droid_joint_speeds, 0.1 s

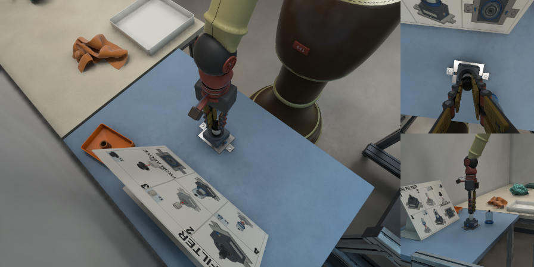R joints 0 38 20 93 1 29 166, 621 0 112, 0 1 -100, 22 -98 -1, 20. Torso joints 347. Base. Camera 847 224 717, -25 -35 -90, -72 69 -6

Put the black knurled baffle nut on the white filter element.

[0.01, -0.03, 0.01, 0.03, 0.00, 0.00, -0.01, 0.77, 0.000, 0.000, 0.000, 0.00]
